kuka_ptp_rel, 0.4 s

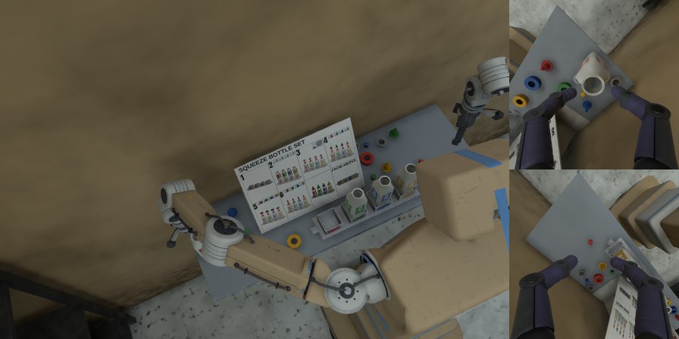R joints 125 43 -121 122 -72 17 30, 333 -297 1061, 0 0 -100, -71 71 0, 45, tips 0 -31 146, 0 30 147. L joints 103 47 -135 44 -70 31 -46, 421 580 985, 0 0 -100, 71 71 0, 48, tips 0 32 146, 0 -32 146. Torso joints 581. Base. Camera -113 416 2286, 45 -7 -89, -40 -91 -13

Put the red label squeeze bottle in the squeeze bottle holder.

R: GRIP(45.7)
L: PTP_REL {A1 -3.64, A2 -0.24, A3 1.20, A4 -0.58, A5 2.79, A6 -0.54, A7 1.34}
L: GRIP(48.1)
